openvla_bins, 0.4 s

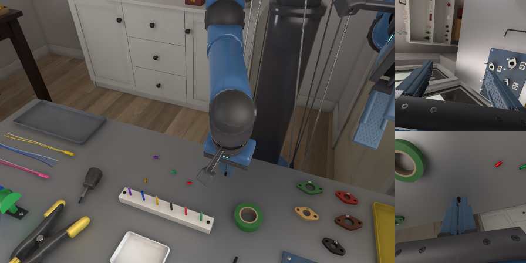R 71 86 640, 6 53 85, -92 -29 25, 5. L 207 -6 306, -43 89 -13, 25 26 93, 94. Camera 557, 0 -74 -67

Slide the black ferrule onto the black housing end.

104 135 117 80 120 158 0 128 128 128 128 128 128 255
